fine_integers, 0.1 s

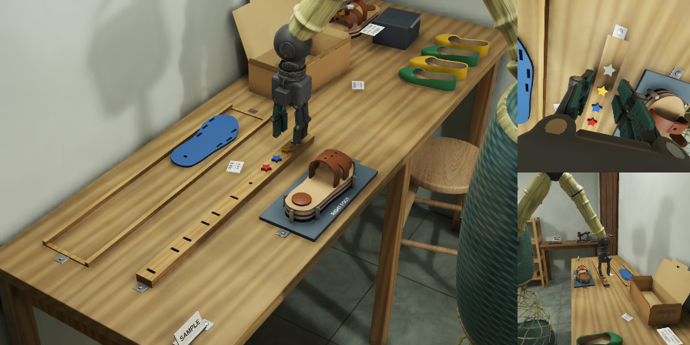R 676 -293 71, 0 0 -100, -99 12 0, 43. Base. Camera 41 1175 1080, 36 -73 -58, -90 -44 0
67587,-29258,7125,20796,-23545,98,4264,0,0,0

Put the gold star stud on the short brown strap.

67568,-29230,6809,20799,-23541,98,4263,3,0,3
